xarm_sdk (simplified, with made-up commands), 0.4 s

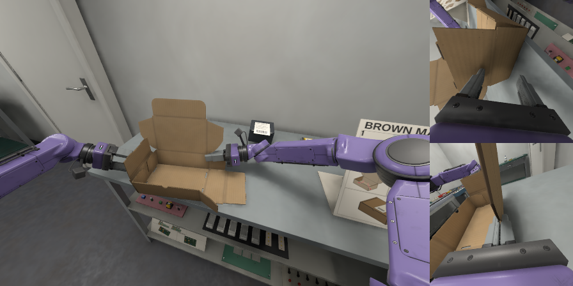R 567 -25 61, 17 97 -19, 97 -20 -15, 6. L 555 258 68, 11 -86 -49, 11 50 -86, 70. Base. Camera 136 -8 454, 80 -8 -60, -10 -100 0
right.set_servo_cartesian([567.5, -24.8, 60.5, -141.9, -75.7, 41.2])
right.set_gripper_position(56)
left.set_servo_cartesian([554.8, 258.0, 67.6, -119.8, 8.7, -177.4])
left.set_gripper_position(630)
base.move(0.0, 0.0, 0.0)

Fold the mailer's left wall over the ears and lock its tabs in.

right.set_servo_cartesian([558.8, -21.7, 58.9, -182.9, -78.0, 81.3])
right.set_gripper_position(0)
left.set_servo_cartesian([550.6, 215.7, 75.6, -124.3, 12.5, -174.4])
left.set_gripper_position(631)
